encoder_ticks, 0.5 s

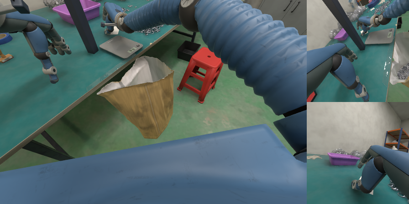R joints 99 -8 37 43 -3 19 -10, 1054 142 798, 54 48 -69, 79 -2 61, 40, tips 28 31 196, 26 123 199, 11 70 119, -19 65 106. L joints 168 3 -2 129 -9 -1 5, 582 289 855, 0 0 -100, -100 0 0, 154, tips 26 17 196, 37 -167 198, 7 -168 200, -22 -169 194. Torso joints 14. Camera 91 -11 1169, 58 -11 -81, -18 -98 0
3174,1962,2471,2532,2008,2261,1938,40,28,31,196,26,123,199,11,70,119,-19,65,106,3960,2080,2024,3518,1949,2031,2107,154,26,17,196,37,-167,198,7,-168,200,-22,-169,194,14

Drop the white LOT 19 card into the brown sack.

3140,2074,2641,2565,1730,2166,1992,47,24,24,196,26,123,199,11,70,119,-19,65,106,3960,2080,2023,3518,1949,2031,2107,154,26,17,196,37,-167,199,7,-168,200,-22,-169,194,14
